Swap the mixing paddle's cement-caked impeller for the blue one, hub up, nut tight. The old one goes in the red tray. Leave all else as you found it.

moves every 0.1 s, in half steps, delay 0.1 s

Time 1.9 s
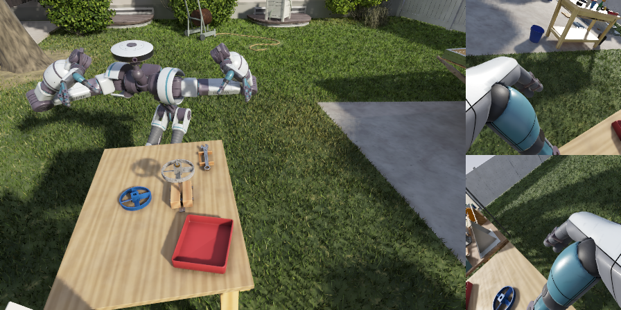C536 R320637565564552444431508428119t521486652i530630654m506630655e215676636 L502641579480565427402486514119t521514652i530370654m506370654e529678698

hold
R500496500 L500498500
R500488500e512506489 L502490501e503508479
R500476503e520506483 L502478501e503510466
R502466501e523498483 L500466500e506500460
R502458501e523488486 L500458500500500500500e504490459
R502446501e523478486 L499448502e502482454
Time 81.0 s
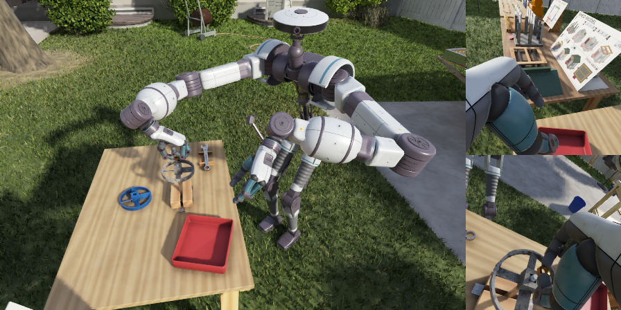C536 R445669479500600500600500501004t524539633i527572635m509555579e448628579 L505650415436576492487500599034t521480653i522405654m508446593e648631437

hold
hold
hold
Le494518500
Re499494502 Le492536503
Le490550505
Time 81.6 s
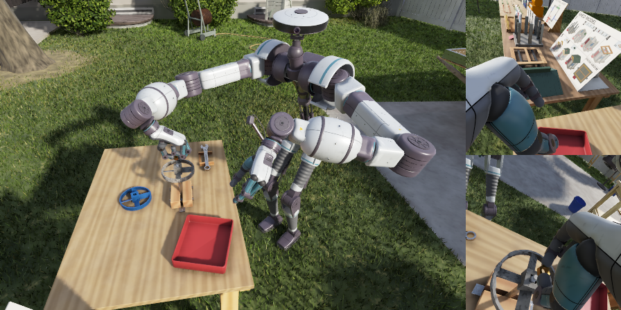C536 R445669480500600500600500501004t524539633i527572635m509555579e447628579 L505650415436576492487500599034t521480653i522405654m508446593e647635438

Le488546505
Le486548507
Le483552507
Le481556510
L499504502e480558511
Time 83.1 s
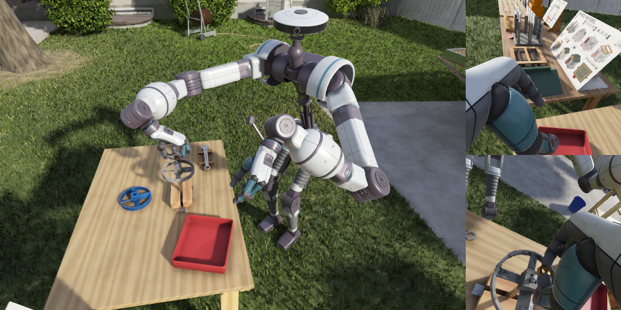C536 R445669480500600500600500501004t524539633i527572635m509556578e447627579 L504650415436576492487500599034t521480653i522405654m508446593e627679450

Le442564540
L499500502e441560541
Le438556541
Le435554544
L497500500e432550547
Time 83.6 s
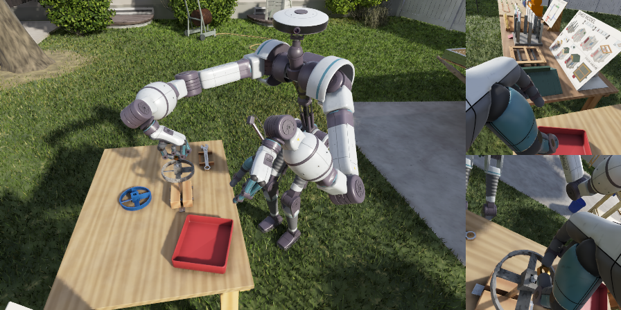C536 R445669480500600500600500501004t524539633i527572635m509556578e447627579 L505650415436576492487499599034t521480653i522405654m508446593e612694460

Le431544549
Le430540550
L499500502e429538552
Le426532552
L497500500498500499500e426528552
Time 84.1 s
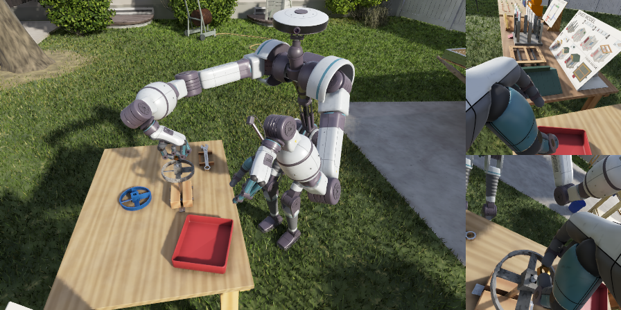C536 R445669480500600500600500501004t524539633i527572635m509556578e447627579 L505650415436576492487499599034t521480653i522405654m508446593e594704473

Le442518542
L499500502
hold
hold
hold
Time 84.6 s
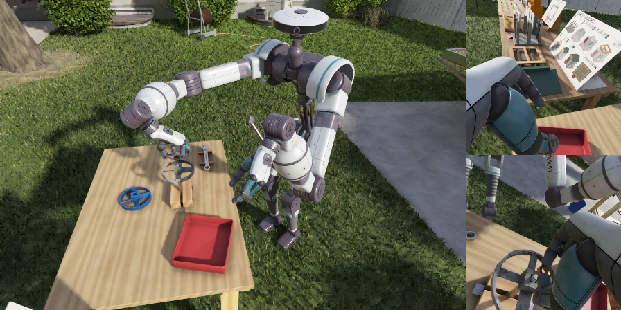C536 R444669480500600500600500501004t524539633i527572635m509556578e447627579 L505650415436577492487500599034t521480653i522405654m508446593e587707479

hold
R487492515497508500500 L487502515
R474482533493516499500 L471506533
R456470560486528498500 L449510559
R443460578480538499500e447508640 L433512577
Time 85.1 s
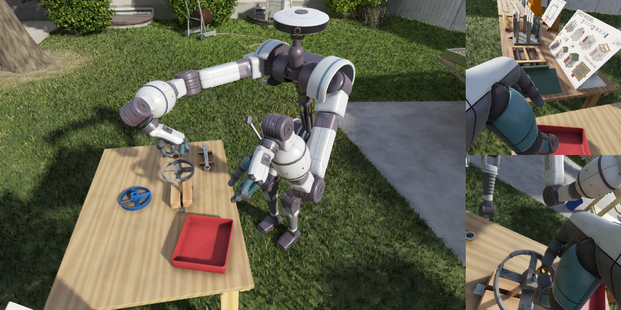C536 R442667483500600497600500494004t524539633i527572635m509556578e443628589 L501651418436577492487500599034t521480653i522405654m508446593e584708481

R433454593476544500500e448506664 L424514588
R432450594475546502500e459504666 L421514591e458508533
R434454594476546503500e472508664 L423516589e475498510
R437452591478546504500e484504658 L424516588e475494507
R438452589478546507500e494500654 L425516586e477490502
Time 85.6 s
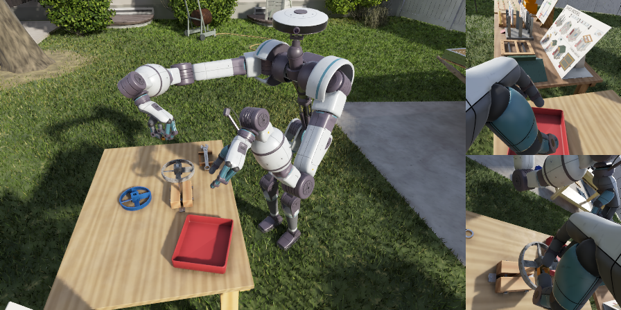C536 R424654506492597478589497454004t524539633i527572635m509556578e433629629 L480655442436577491486500599034t521480653i522405654m508446593e576709487

R435452590477546509500e502496647 L423516589e470488504
R434454591478544510500e511492642 L421518588e474482493
R437454591480544511500e518490635 L421522588e470482498
R440452588481546515500e523486626 L422526586e463490515
R439454585483546517500e530484618 L427532585e454502537
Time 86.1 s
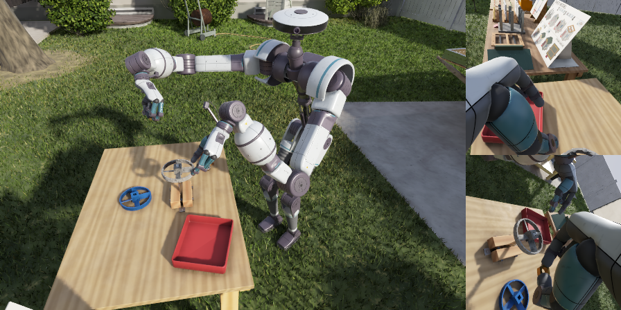C536 R409643526474591468568494427004t524539633i527572635m509556578e436627664 L462659462436576491487500599034t521480653i522405654m508446593e568705488

R442456582484544515500e530482606 L431540583e458510548
R446458578486540517500e531482593 L434540576e465510546
R458466561488532514500 L449534559
R470478540494522510500 L466528539
R484490518 L484516515
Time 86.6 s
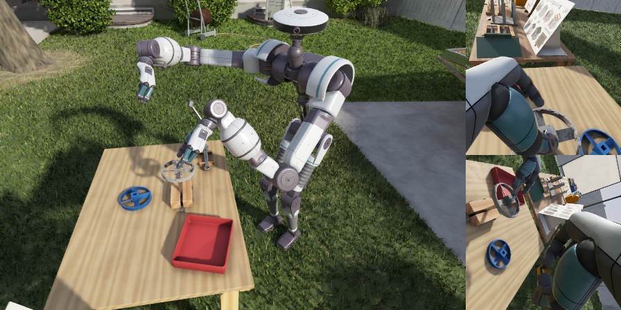C536 R395633545452583471540491409004t524539633i527572635m509556578e443623684 L447668480436576491487500599034t521480653i522405654m508446593e559707498

R495496503500504503500 L495506503
hold
hold
hold
L503516497t500497500i500503500
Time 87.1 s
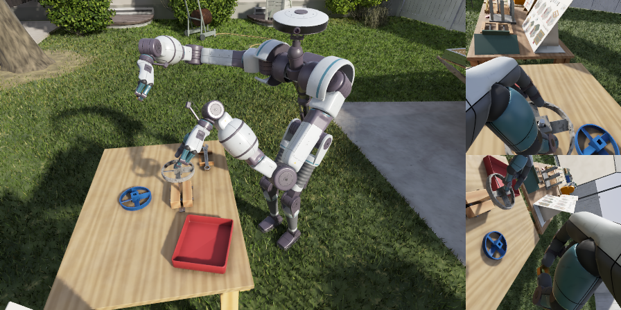C536 R393632546450582472537491408004t524539633i527572635m509556578e443623684 L446669481436576492487500599034t521480653i522405654m508446593e559707499

L504534493498496499500t500495500i500504500
L502544491i500504500
L500536497t500493499i500507499m500500498
L500524500t499500500i500501500m500500499
Lt500497500i500503500
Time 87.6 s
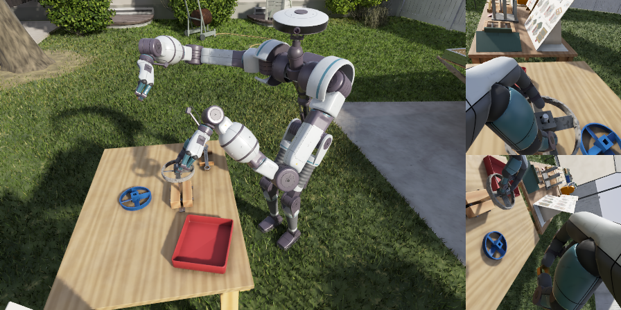C536 R393632546450582472538491408004t524539633i527572635m509556578e443623684 L446677480437577490485500599024t522473653i522411654m509446592e563711501

Lt500501500i500498500m500500501
L500500500i500499500
R500500500 Lt500501500
Lt500497500i500503500
Lt500496500
Lt500496500i500504500
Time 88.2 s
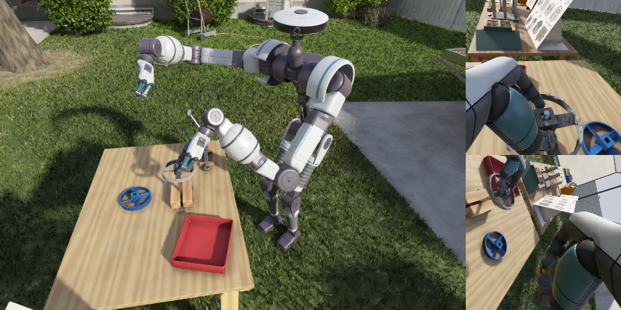C536 R393632546450582472538491408004t524539633i527572635m509556578e443623684 L446678480437577490485500599023t521472653i522411654m509446593e563711501

Lt500496500i500503500
Li500503500
Lt500497500i500503500
Lt500497500i501503500
Lt500501500i501503500
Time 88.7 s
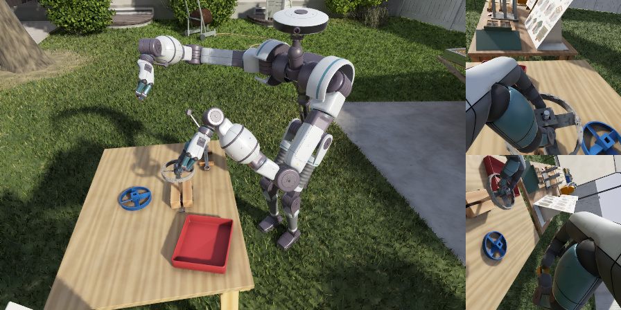C536 R393632546450582472538491408004t524539633i527572635m509556578e443623685 L446678480437577490485500599017t522468653i523416654m509446593e563711501

Lt500502500i500503500
Lt500494499i500505499m500500499
Lt501480495i502517495m500500497
Lt503468490i505528490m500501496
L500492500t503466488i505531488m500500496e498494493
Rt502509496i501492497 L500476500m500500496e491488489
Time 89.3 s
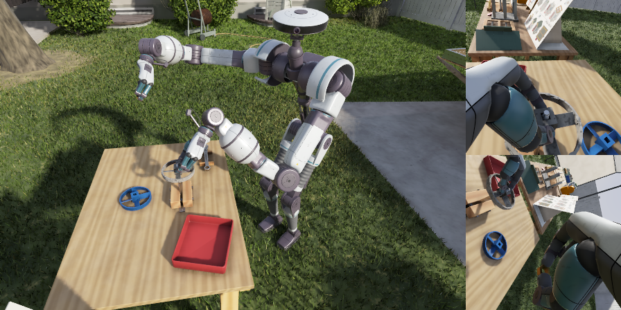C536 R393632546450582472538491408004t524539633i527572635m509556578e443623685 L446678480437577490485500599012t521465653i523419654m509446589e563711500

L500460500i506532488m500500496e482482490
L503448500t506467488m500500496e477480490
L504436501m500500496e472476489
L503428500e466470487
L508430488t507467488m500500496e473468482
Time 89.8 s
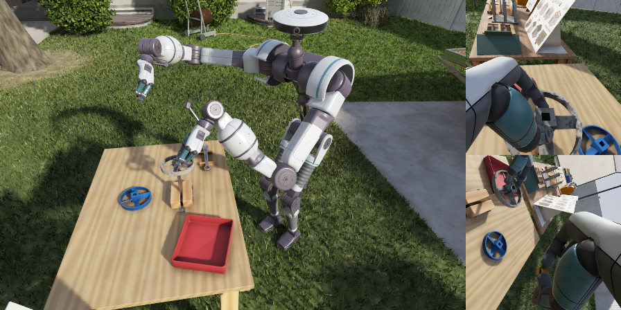C536 R393632546450582472538491408004t525539633i527572636m509556578e443623685 L446666480437577490485500599002t517459651i528427653m509446583e557706498

L518428470e483470474
L529464448500498500500t505481493i500514494m500499497e506484468
L535494430t505481493m500499498e529500464
L541514413500496500500t502511505i496486506m500500513e548510463
L546522405t503508505i498490505e558514463
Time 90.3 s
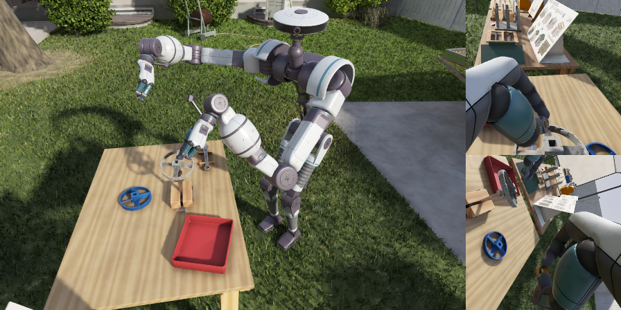C536 R393633546450582472538491408004t525539633i527572636m509556578e443623685 L454660464437577489483500599000t520451650i525432652m509446586e560702491

L537522424t503504504i498492504e551512472
L521512460500498500500t501498501i500500501
Lt500495500i500504500
Lt500495500i500504500
L497500503500500500500i501504500
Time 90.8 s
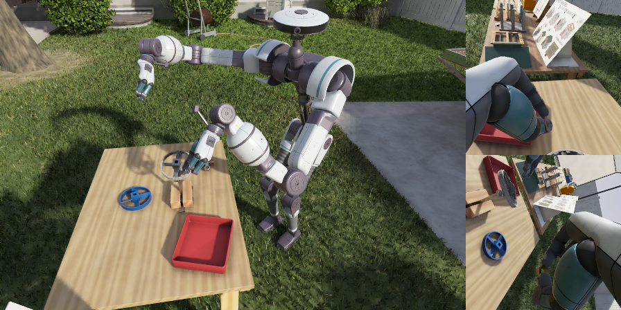C536 R393632546450582472538491408004t525539633i527572636m509556578e443623684 L458662457437577488482500598000t521451653i524430655m509446593e567704487

Lt500497500i500504500
Li500505500
Lt500505500i500498500
L496498505503502500500t500509500i499494500e499492492
L492496512507504501500t500511500i498487501e497486485
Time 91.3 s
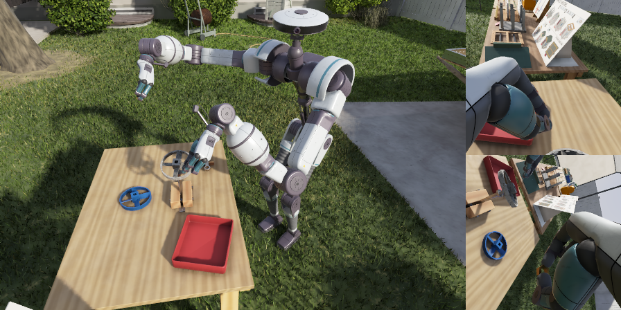C536 R394632546450582472538491408004t525539633i527572636m509556578e443623684 L457662457437577489483500599000t521453653i524430655m509446593e566704487

L488492516511506502500t500512500i498488500e493484483
L486492519514508502500t500512500i499489499e491482486
L483490522517512502500t500512500i499490499e490478481
L479490527521512503500t500511500i499490500e491474477
L479498530523512501500i499493500e494476476
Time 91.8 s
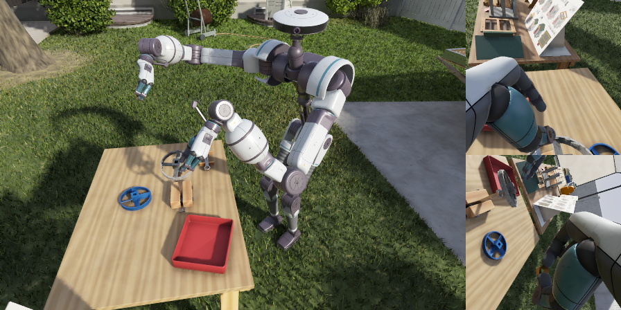C536 R393632546450582472538491408004t525539633i527572636m509556578e443623684 L453660463435576504490487599022t521471653i522413655m509445593e565699482

L477496530523514501500e493480483
L478502531521514503500e492488493
L479506530521512503500e495494496
L482508524519510503500e500494494
L487504518514508502500e500494494
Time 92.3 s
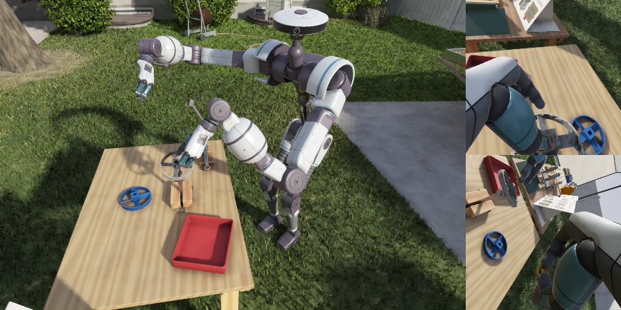C536 R393632546450582472538491408004t525539633i527572636m509556578e443623684 L448660471435572524501469595027t521475653i522409655m509445593e563695480

L491506513510506501500
L495504509507504501500
L496502505
hold
hold
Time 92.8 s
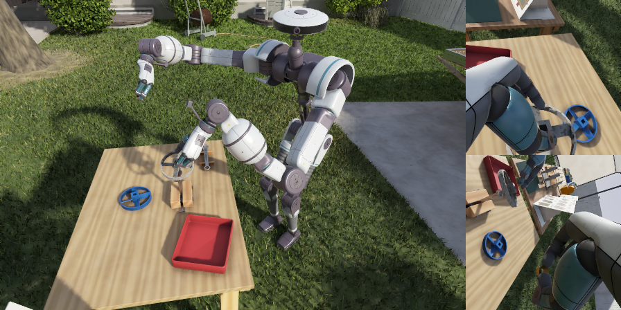C536 R393632546450582472538491408004t525539633i527572636m509556578e443623684 L446661474435570530504464593027t521475653i522409655m509445593e563696480

hold
L499512504500502500500
L498526509
L497536513500502500500
L498536514499502502500
L499534513
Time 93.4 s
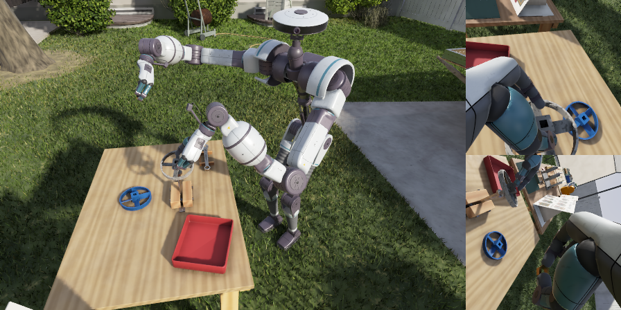C536 R393632546450582472538491408004t525539633i527572636m509556578e443623684 L446667476436570531506464593027t521475653i522409655m509445593e565699482

L501526508
L500514506
hold
hold
hold
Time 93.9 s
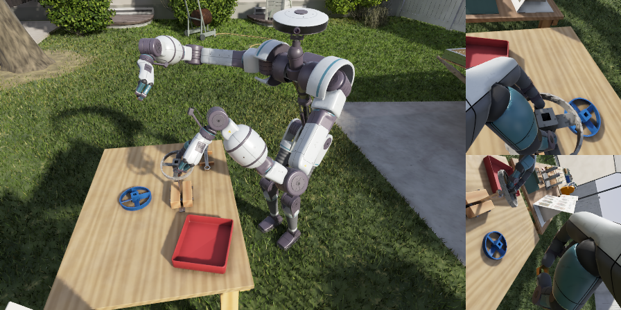C536 R393632546450582472538491408004t525539633i527572636m509556578e443623684 L446671477436570531506465593027t521475653i522409655m509445593e567701483

Lt500495500i500504500
Lt500493500i500506500
hold
Lt500495500i501506500
Lt500495500i501506500
Lt500499500i501506500
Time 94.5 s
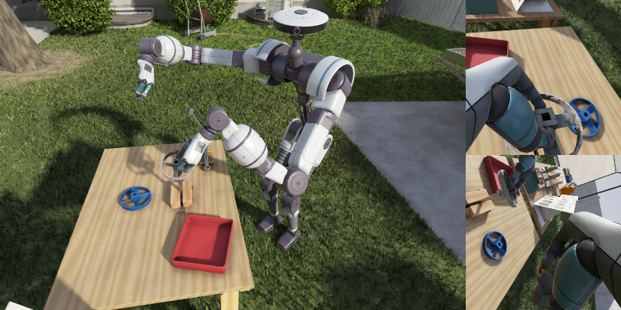C536 R393632546450582472538491408004t525539633i527572636m509556578e443623684 L446670477436570531506465593016t521468654i523418655m509446593e567701484

Lt500499500i500501500
Lt501487496i502513496m500500498
Lt503473492i504525492m500501496
Lt504464487i506533487
L501494498m500500496e499492492
Rt500509496i502492495 L498482496500500500500i504533487m500500496
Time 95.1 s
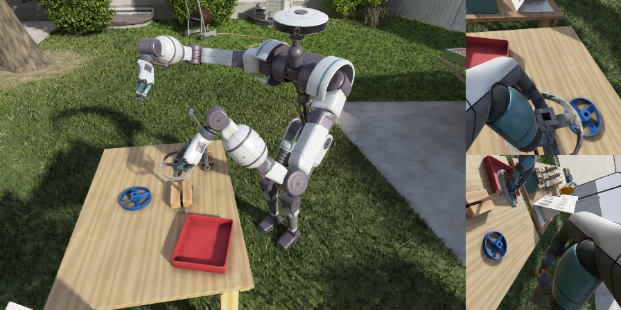C536 R394632546450582472538491408004t525539633i527572636m509556578e443623684 L446671478436570531506464593012t520466653i531421655m509446589e567701483

L497468492497500500500m500500496
L498454490493500502500t509465488m500500496
L502444491485500503500t509466488i501532486m500500496
L507436495476498503500
L507446498476498500500t509471489i501526488m500500496
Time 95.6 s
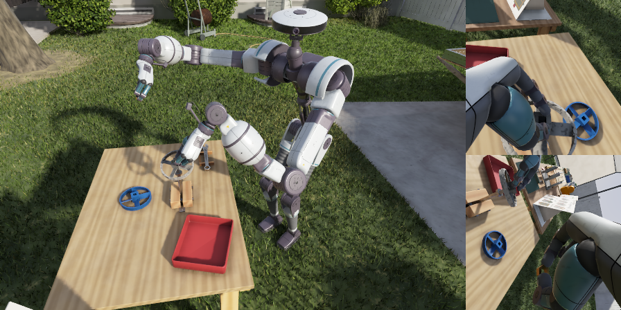C536 R393632546450582472538491408004t524539633i528572636m509556578e443623684 L446661476436573524505473596000t519449648i531439649m509446583e563695480

L502474501482498500500t505481493i498514494
L496486499489500501500m500499497
L497496500494500500500t505510505i497486506m500500513
Lt504507504i496489505
Lt504503504i496492504
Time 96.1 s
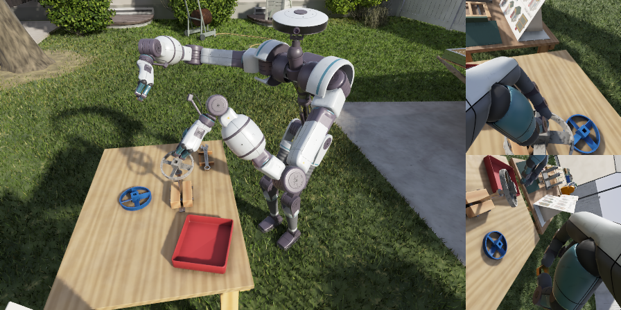C536 R393633546450582472538491408004t524539633i528572636m509556578e443623684 L446658476436575517504482598000t520453652i526430654m509447590e563693478

Lt501498501i499501501
Lt500495500i500504500
Lt500495500i500505500
Lt500504500i499497500
L498502499503502500500t500509500i499493500
